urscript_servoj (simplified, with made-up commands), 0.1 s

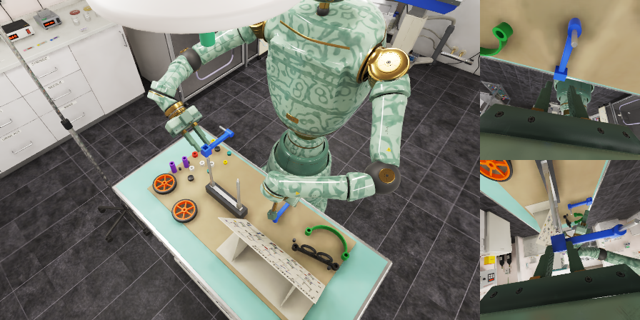R joints 63 39 -50 90 129 -82 -31, 534 -94 274, 0 82 -57, -100 0 0, 26. L joints 63 34 -75 89 130 -125 -80, 390 178 90, -50 -2 -87, 5 -100 0, 30. Torso joints 300. Base. Camera 878 424 958, -44 -44 -78, -69 73 -2
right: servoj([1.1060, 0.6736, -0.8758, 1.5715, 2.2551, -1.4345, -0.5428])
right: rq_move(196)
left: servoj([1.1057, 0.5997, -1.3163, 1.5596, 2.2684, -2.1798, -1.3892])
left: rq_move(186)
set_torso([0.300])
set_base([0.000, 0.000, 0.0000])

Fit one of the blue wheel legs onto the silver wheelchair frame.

right: servoj([1.0891, 0.6689, -0.8748, 1.5638, 2.2461, -1.4282, -0.5611])
right: rq_move(255)
